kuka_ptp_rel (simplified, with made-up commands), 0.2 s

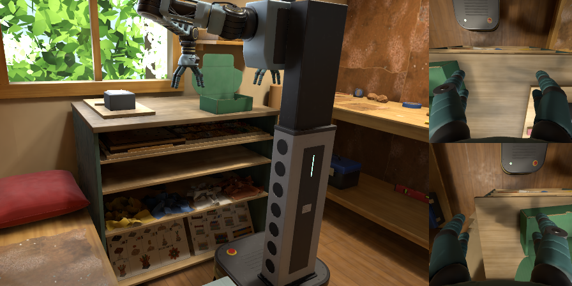R joints 91 64 -97 123 87 -85 -32, 400 -228 1001, 0 0 -100, 0 100 0, 112, tips 19 -66 131, 19 66 131, -19 66 131, -19 -66 131. L joints 115 60 -124 122 94 -74 -32, 401 231 1000, 0 0 -100, 0 100 0, 112, tips 19 66 131, 19 -66 131, -19 -66 131, -19 66 131. Torso joints 765. Base. Camera -917 883 1180, 82 -50 -29, -51 -86 4

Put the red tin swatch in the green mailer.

R: PTP_REL {A1 0.01, A2 -0.04, A3 0.01, A4 0.05, A5 -0.01, A6 -0.03, A7 0.08}
L: PTP_REL {A1 0.02, A2 0.10, A3 -0.02, A4 0.05, A5 -0.03, A6 0.00, A7 -0.04}
SET_base({forward -0.4, left 2.2, turn_left -0.31})
